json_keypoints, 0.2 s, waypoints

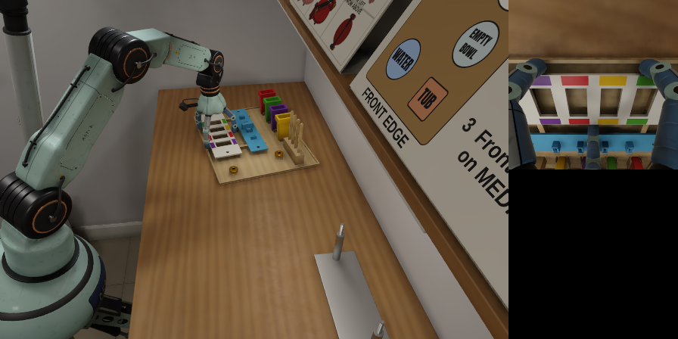R 370 445 26, 1 0 -100, 34 94 0, 124, tips 0 -71 147, 60 35 147, -60 35 147. Base. Camera 355 -693 756, 11 78 -62, 99 -13 0
{"arm": {"points": [369.2, 445.0, 145.7, 345.5, 377.4, 25.6, 394.1, 512.5, 25.9], "thumb": [0.0, -70.7, 147.1], "index": [59.9, 34.7, 146.8], "middle": [-60.1, 34.7, 146.8]}, "base": [0.0, 0.0, 0.000]}

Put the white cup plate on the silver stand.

{"arm": {"points": [369.2, 445.0, 145.7, 346.1, 379.3, 25.6, 393.4, 510.7, 25.9], "thumb": [0.0, -66.0, 147.0], "index": [59.6, 33.8, 146.7], "middle": [-59.9, 34.0, 146.7]}}
